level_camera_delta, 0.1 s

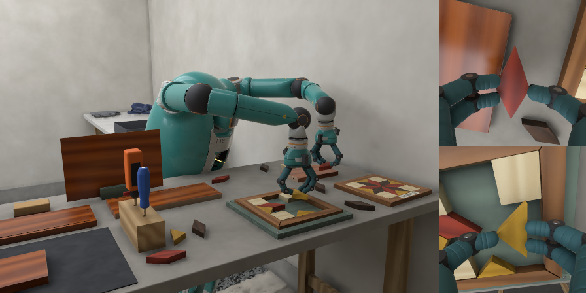R 237 382 1068, 1 100 -1, 93 0 37, 29, tips 0 -24 130, 12 21 131, -12 21 131. L 415 370 1361, 9 99 8, 59 1 -81, 29, tips 0 25 130, 12 -21 131, -12 -21 131. Base. Camera 432, 0 21 98, 100 1 0

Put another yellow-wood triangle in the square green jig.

R524502506500489499485t500514493i500489495m500489495 L500499500500500500485t500486493i500512494m500512493
